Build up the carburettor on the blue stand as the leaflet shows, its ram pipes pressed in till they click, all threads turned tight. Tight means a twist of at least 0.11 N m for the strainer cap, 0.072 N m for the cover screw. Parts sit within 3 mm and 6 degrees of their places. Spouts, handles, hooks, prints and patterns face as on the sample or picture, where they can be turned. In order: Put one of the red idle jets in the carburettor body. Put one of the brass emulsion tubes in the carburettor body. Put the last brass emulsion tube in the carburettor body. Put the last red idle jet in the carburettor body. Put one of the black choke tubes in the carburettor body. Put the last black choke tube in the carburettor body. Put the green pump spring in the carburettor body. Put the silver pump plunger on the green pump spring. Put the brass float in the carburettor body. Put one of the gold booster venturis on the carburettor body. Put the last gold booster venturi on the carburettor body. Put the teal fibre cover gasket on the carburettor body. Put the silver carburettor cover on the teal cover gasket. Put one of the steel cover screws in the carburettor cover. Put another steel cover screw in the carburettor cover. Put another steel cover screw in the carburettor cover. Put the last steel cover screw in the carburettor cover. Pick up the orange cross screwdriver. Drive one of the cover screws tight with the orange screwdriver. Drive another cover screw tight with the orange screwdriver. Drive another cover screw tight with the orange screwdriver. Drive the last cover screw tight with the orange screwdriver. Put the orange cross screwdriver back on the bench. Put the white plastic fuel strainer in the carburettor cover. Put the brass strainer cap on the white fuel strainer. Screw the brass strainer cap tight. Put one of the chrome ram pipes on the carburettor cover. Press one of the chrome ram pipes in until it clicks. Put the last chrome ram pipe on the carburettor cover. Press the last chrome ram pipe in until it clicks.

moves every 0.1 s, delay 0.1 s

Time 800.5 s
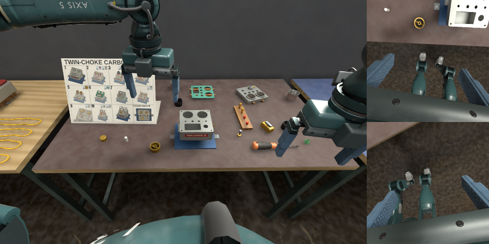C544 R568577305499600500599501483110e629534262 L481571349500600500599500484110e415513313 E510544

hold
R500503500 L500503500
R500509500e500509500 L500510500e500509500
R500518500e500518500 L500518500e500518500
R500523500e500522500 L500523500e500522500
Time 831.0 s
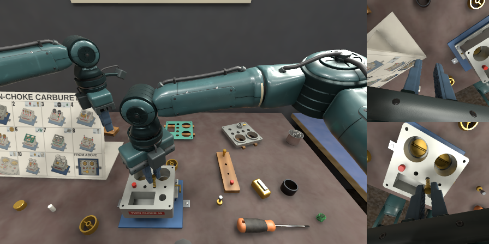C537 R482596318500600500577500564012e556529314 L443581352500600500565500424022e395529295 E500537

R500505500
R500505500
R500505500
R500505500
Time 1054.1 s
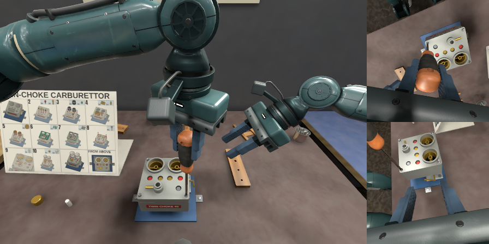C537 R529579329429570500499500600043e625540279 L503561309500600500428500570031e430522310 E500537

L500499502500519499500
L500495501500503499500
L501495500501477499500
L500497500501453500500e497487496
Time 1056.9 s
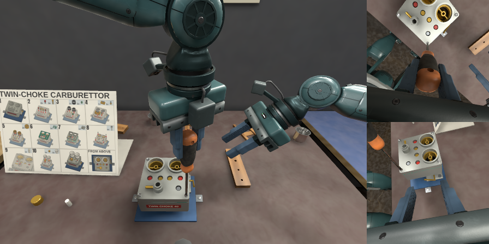C537 R529579329429570500499500600043e625539279 L504561310500600500585500553031e435485288 E500537

hold
L500504501500525499500e496507507
L500504500500550499500e492515515
L500504500500559500500e491520518
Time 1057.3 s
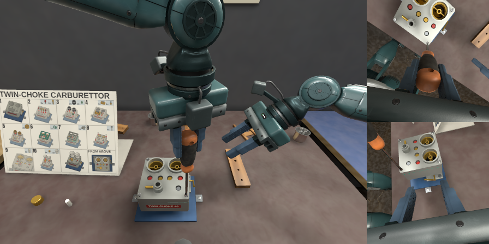C537 R529579329429570500499500600043e625540279 L504561310500600500598500520031e433488290 E500537

L501504501500560500500e492521518
L500504501500560500500e493521517
L500504500500561499500e494520515
L500504500500560499500e495520514
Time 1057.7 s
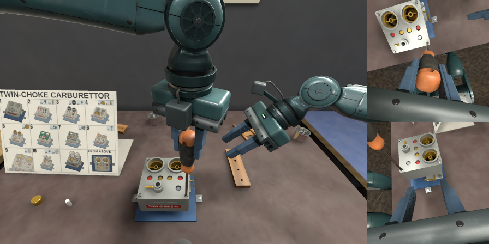C537 R529579329429570500499500600043e625540279 L504561309500600500576500435031e430496297 E500537

L500504500500560500500e496520514
L500503501500560499500e496520513
L500503501500560499500
L500503500501560499500e497519510
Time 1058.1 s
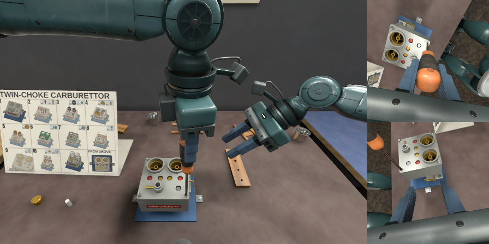C537 R529579329429570500499500600043e625540279 L504561309500600499497499400031e429504302 E500537

L500503500501560499500
L500503501500560499500e498518509
L500503501500560499500
L500503501501560499500e498517507
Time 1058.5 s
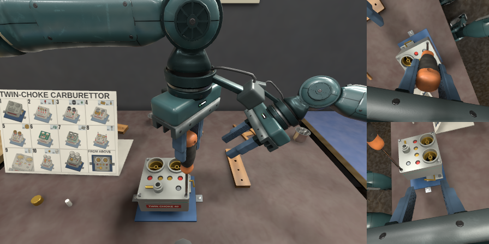C537 R529579329429570500499500600043e625540279 L504561309500600499421499439031e429511306 E500537

L499503501501561499500
L500503502500560499500e499517507
L500503502500560499500
L500503502500560499500e501517506
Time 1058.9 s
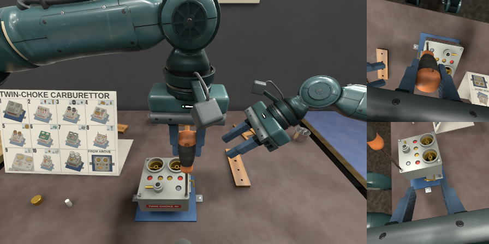C537 R529579329429570500499500600043e625540279 L503561309500600499403500525031e429518309 E500537

L500503502500558499500
L500503501500547499500e500513504
L500503501501534499500
L500499501500519499500
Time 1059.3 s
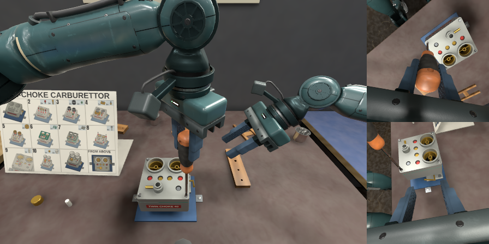C537 R529579329429570500499500600043e625540279 L503561309500600500442500581031e430523310 E500537

L500496501500503499500
L501495500500477499500e498491497
L500497500500453500500e497486495
L500499500500443500500
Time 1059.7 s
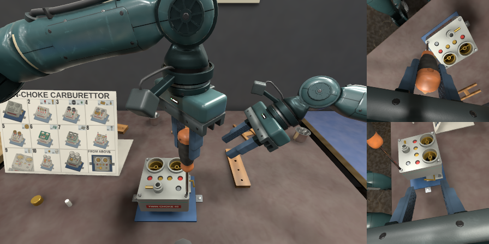C537 R529579329429570499499500600043e625540279 L503560309501600500420501560031e429520309 E500537

L500500499500442500500e498487495
L501500499500442500500
L501500500500441500500e499483493
L501500500500442500500
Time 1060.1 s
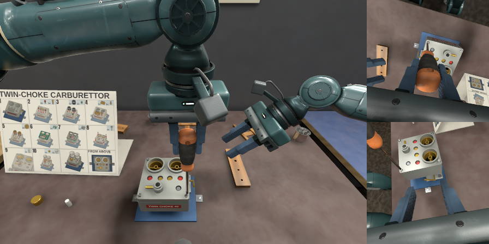C537 R529579329429570499499500600043e625539279 L503560309501600500403501475031e428513307 E500537

L501499500499441500500e500483492
L500500500499442500500
L500500500500441500500
L501500500500441500500e502482491
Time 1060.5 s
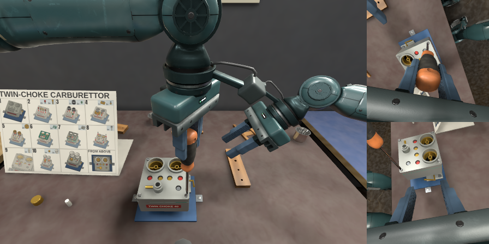C537 R529579329429570499499500600043e625539279 L504560309501600500459500409031e428507304 E500537

L501499501500441501500
L500499501500441500500e503482489
L500500501500441500500
L500500500499442500500e504482488
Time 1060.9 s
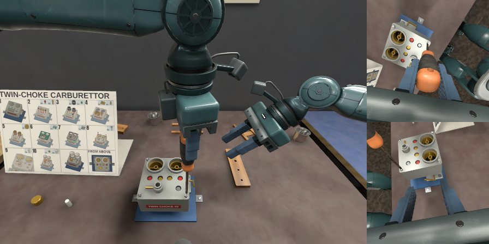C537 R529579329429570499499500600043e625540279 L504560310500600500546500411031e430499299 E500537

L500500500500442500500
L499500501500441500500e505481485
L499500501500441500500
L499499500500441500500e507482484
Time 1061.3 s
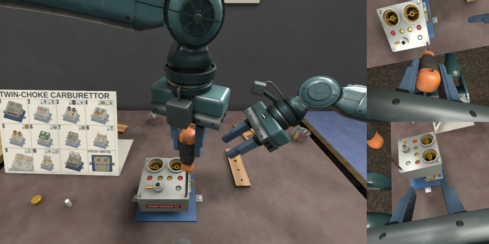C537 R529579329429570499499500600043e625540279 L504560310500600500598500481031e432491293 E500537

L499500500500444500500
L500500500500454500500e508485486
L500500500500467500500
L500504500500482500500
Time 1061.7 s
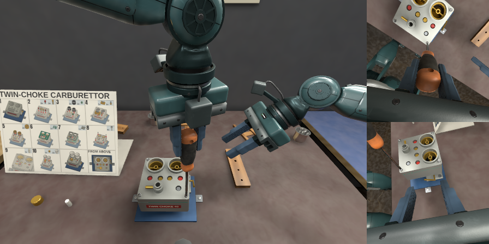C537 R529579329429570499499500600043e625540279 L504560310500600500588500548031e435484287 E500537

L499507499
L500505500500499500500
hold
hold
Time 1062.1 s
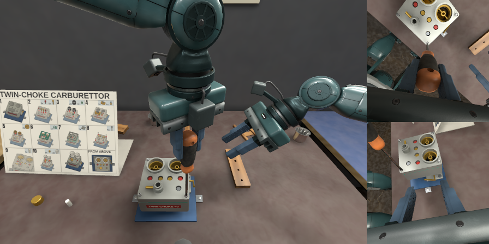C537 R529579329429570500499500600043e625540279 L504561310500600500585500553031e436484287 E500537

hold
L500504500500526500500e496509508
L500504500500551500500e492517516
L500504501500559499500e490520519
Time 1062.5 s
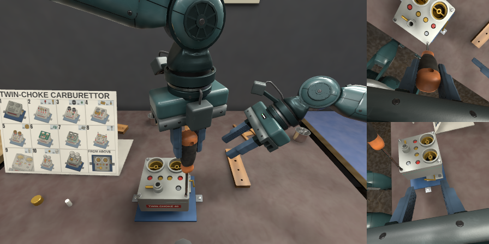C537 R529579329429570500499500600043e625540279 L504561310500600500598500520031e434487290 E500537

L500504501500560499500e491521519
L501504500500560500500e493521517
L501504500500560500500e495520516
L500504501500560499500e494520515
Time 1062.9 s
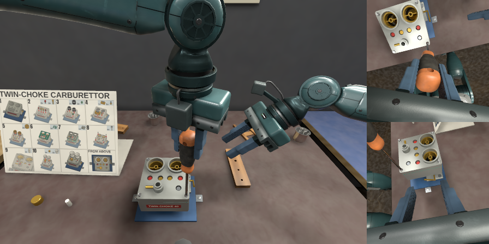C537 R529579329429570500499500600043e625540279 L504561309500600500577500436031e431495297 E500537

L499504501500560499500e494521514
L500504501501560499500e496520512
L500504500501560499500e497519511
L500504501501560499500e497519511
